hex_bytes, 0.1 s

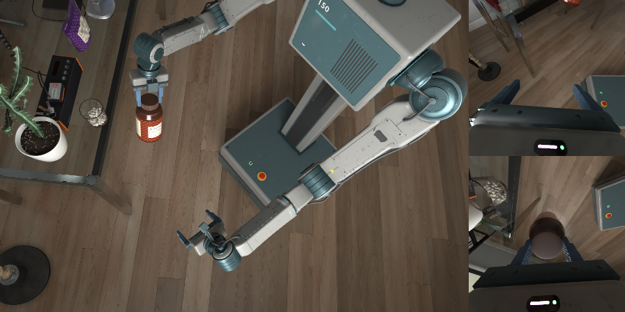R -168 1061 534, -9 94 -32, 92 20 35, 59. L -4 1197 144, -47 71 53, 79 7 61, 110. Camera 1987, 10 94 31, 99 -11 0

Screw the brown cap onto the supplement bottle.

9097BC77E8348758108C380080080080080080000F
